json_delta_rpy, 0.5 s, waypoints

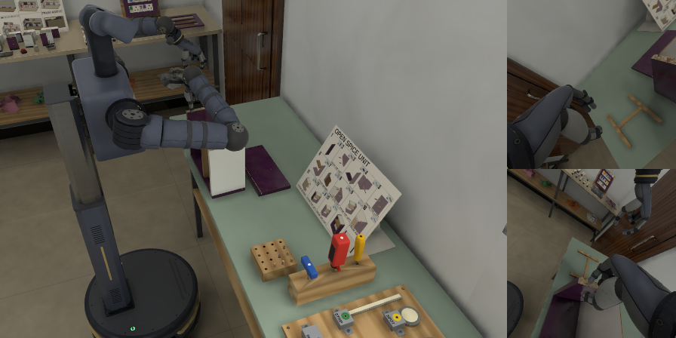R 352 122 1116, 0 0 -100, 25 97 0, 8, tips 15 30 124, 15 63 125, 6 44 75, -10 41 66, -21 39 60. L 439 360 1161, 0 0 -100, -97 26 0, 36, tips 15 -21 124, 23 -72 125, 6 -72 125, -10 -40 66, -22 -39 60. Base. Camera -46 -1446 2086, 31 72 -63, 92 -39 1

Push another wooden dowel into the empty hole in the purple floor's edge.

{"right": {"position": {"x": -1.0, "y": -2.4, "z": -1.0}, "rotation": {"roll": -0.9, "pitch": 0.8, "yaw": 0.2}, "thumb": {"thumb_x": 0.0, "thumb_y": -0.2, "thumb_z": 0.0}, "index": {"index_x": 0.0, "index_y": 0.7, "index_z": 1.0}, "middle": {"middle_x": -0.1, "middle_y": -0.2, "middle_z": -0.1}, "ring": {"ring_x": 0.0, "ring_y": 0.2, "ring_z": -0.1}, "little": {"little_x": 0.2, "little_y": 0.0, "little_z": 0.1}}, "left": {"position": {"x": 0.4, "y": -0.1, "z": -0.1}, "thumb": {"thumb_x": -0.1, "thumb_y": 0.4, "thumb_z": 0.0}, "index": {"index_x": 0.2, "index_y": 0.8, "index_z": 0.4}, "middle": {"middle_x": 0.5, "middle_y": 0.3, "middle_z": 0.0}, "ring": {"ring_x": -0.1, "ring_y": -0.7, "ring_z": -0.7}, "little": {"little_x": 0.3, "little_y": 0.0, "little_z": 0.0}}}
